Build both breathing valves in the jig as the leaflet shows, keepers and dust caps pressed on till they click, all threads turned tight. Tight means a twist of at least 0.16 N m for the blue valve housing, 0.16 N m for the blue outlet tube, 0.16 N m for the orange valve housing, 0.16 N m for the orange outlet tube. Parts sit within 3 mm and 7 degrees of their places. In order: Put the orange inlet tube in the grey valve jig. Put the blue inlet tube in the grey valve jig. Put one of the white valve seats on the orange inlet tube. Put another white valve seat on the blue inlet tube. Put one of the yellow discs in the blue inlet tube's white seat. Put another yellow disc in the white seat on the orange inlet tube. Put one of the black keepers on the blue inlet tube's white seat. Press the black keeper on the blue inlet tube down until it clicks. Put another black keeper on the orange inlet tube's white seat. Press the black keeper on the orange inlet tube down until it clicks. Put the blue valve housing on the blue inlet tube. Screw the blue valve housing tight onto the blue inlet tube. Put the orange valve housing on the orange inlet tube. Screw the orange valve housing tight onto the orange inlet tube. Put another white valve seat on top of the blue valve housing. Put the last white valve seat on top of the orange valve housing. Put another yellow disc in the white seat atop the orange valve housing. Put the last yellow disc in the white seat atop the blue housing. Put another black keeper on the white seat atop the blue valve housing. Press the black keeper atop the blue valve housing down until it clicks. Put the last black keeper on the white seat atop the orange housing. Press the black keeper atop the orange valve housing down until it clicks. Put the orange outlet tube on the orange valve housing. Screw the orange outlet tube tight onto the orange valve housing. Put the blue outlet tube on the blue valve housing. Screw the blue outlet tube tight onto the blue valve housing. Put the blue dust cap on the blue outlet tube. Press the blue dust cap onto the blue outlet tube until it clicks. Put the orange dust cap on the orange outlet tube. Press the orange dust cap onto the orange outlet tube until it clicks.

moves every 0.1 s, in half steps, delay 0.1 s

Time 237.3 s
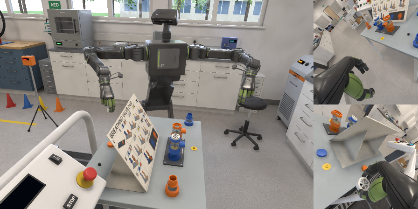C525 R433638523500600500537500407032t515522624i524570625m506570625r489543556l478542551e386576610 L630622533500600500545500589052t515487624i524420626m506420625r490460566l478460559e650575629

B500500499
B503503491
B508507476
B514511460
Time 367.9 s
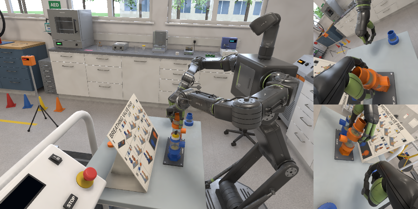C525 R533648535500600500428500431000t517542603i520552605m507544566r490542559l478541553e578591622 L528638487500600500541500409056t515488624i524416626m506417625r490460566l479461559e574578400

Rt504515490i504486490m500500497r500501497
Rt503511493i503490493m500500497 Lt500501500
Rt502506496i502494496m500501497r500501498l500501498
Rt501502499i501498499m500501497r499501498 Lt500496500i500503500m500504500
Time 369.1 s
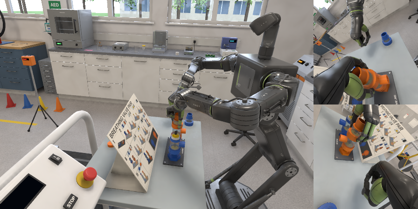C525 R533648535500600500428500431000t517542603i519552606m507545565r490542558l478541552e578591622 L527638487500600500510500401051t516486624i524420625m506421625r490460563l479461557e572581403

Rt503512492i503489492m500500497l500501498 L501498502500576500500r500500497
Rt502507495i502493495m500501497r500501498l500501498 L501498502500576500500t500472494r500500497l500500498
Rt502503498i502497498m500501497r500501498 L501498502502564499500r500500497l500500498
Rt501498500i501502500r500501498l500501498 L501498502500548500500
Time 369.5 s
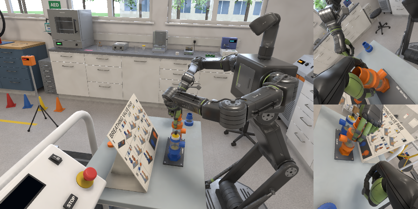C525 R533648535500600500428500431000t517541603i519552606m507546561r490543555l478542549e578591622 L527638488500600500458500409050t519486624i523420625m506423625r491460560l479461554e565585413

Rt500496502i500504502m500500501r500501500l501500500 L501498502500538500500t496472494r500499498l500499498e482496535
Rt500496501m500499504r500499502l501499502 L503498500500536500500
Rt501505497i501495497m500499506r500498504l501498504 L503498500500526500500t493471494m501512497r499499498
Rt503517489i504484488m500499505r500498504l501498504
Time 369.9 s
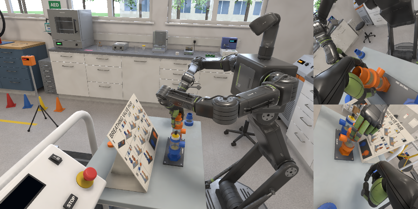C525 R533648535500600500428500431000t518539604i520554607m507545564r490543556l478541551e578591622 L527638488500600500438500422050t519486624i523420625m506423625r490459557l479460552e562584419

Rt505525481i505477480m500500502r500500502l501500502 Lt494472494r499499499l500499499
Rt504520486i504482486m500500497r500501498l500501499 L503496497
Rt503516489i504485489m500500497
Rt502512492i503489492m500500497l500501498 Lt494472494r500498499l500499499
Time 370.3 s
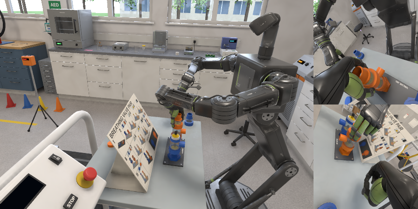C525 R533648535500600500428500431000t517542603i519552606m507545563r490543557l478542552e578591622 L527638488500600500437500422049t518486624i523420625m506423625r490458556l478459551e562584419

Rt502507495i502493495m500501497r500501498l500501498
Rt501503498i501497498r500501498 L505496496
Rt501498501i501502501m500501497r500501498l500501498
Rt500496502i500504502m500501500l500500499
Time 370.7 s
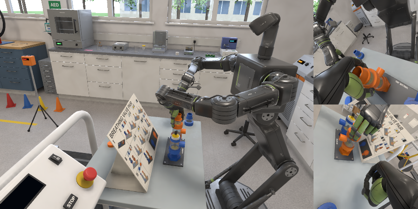C525 R533648535500600500428500431000t517541603i520552606m507546560r490544555l478543549e578591622 L527638488500600500438500422049t517485624i523420625m506423625r490457556l478458551e562584419

Rt500496501m500499503r500499502l501499502
Rt501505497i501495497m500498506r500498504l501498504
Rt503517489i504484488r500498504l501498504 L503496497500506500500
Rt505525481i505477480m500500502r500500502l501499502 L506496498500520500500
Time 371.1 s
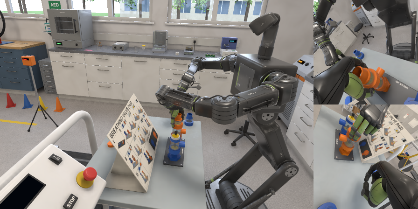C525 R533648535500600500428500431000t518541603i520552605m507544565r490542558l478541552e578591622 L527638488500600500437500422049t517485624i523420625m506423625r490457556l478458551e562584419

Rt504520485i504482485m500501498r500501498l500501498 L507496499500528500500t494473494i500516498
Rt503516489i504485489m500500497l500501498 L507496499500520500500
Rt502512492i503489492m500500497l500501498
Rt502507495i502492495m500501497r499501498l500501498
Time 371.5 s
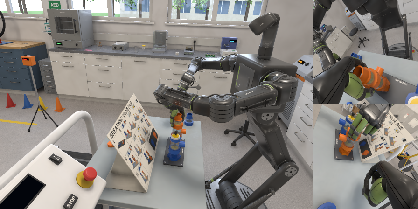C525 R533648535500600500428500431000t517542603i519552606m507544563r490543556l478542551e578591622 L527638489500600500429500430048t517485624i523420625m506425625r490457556l478458551e561584422

Rt501503498i501497498m500501497r499501498
Rt501498501i501501501r499501498l500501498 Lt495482497i500510499m501506498
Rt500496502i500503502m500501500r500501499l500501500 Lt499496500i500502500m500502500
Rt500496501m500499504r500499502l501499502 Lt500502500i500498500m500498500
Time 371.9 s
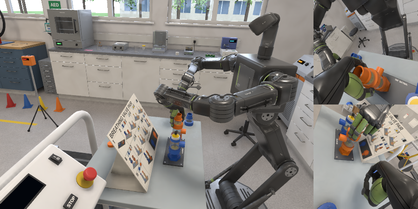C525 R533648535500600500428500431000t517540604i520553607m507546560r490544554l478543549e578591622 L527638489500600500429500430049t517486625i523420626m506425625r490457556l478458551e561584422

Rt500499500i500501500m500499506r500498504l501498504 Lt500503500i500496500m500496500
Rt502512493i503489493m500498506r500498505l501498504 Lt500506500i500493500m500491500r500501501l500500501
Rt504522485i505480484m500500503r500499503 Lt499505500m501491500r500502504l500502504
Rt504523483i506480483m500500499r500501499l501500500 Lt499503500i500499500m501494500r500501503l500501503
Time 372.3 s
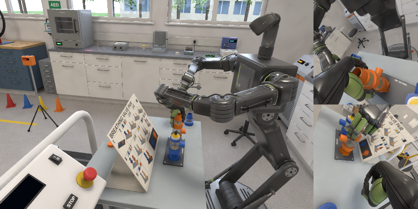C525 R533648535500600500428500431000t518541603i519552605m507544566r490542559l478541553e578591622 L528638488500600500428500431062t516492625i523414626m506417625r490458557l478458552e561584422

Rt503518487i504484487m500500497l500501498 Lt499500500m501498500r500502506l501501504
Rt503514490i504487490m500500497r500501497 Lr500501504
Rt502509493i503491493m500500497l500501498 Lm500501500r500500504l501502504
Rt501505496i502495496m500501497r500501498l500501498 Lr500500503
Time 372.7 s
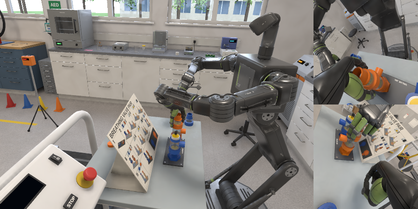C525 R533648535500600500428500431000t518542603i519552606m507544563r490543556l478542551e578591622 L528638488500600500427500431062t516492625i523415626m506415625r490459563l478460556e561584423

Rt500500499i501499499r500501498 Ll501501503
Rt500496502i500504502m500501498r500501498l500501498 Lr500500502l500500502
Rm500500501r500500501l501500501 Lr500500502
Rt500498501i500501501m500499504r500499503l501498503
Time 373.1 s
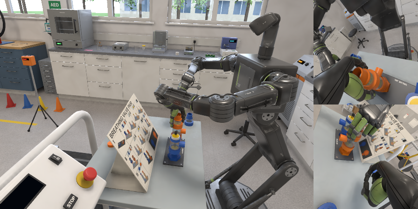C525 R533648535500600500428500431000t518539604i520555607m507545561r490544555l478543549e578591622 L528638488500600500427500431062t516492625i523415626m506415625r490459566l478461559e561584423

Rt501511493i502489493m499499506r500498504l501498504 L502500499
Rt503522484i504480484m499500504
Rt504523483i505480483m500501500r500500499l501500500
Rt503518487i504484488m500500497r500501497l500501498
Rt503514491i504487491m500500497
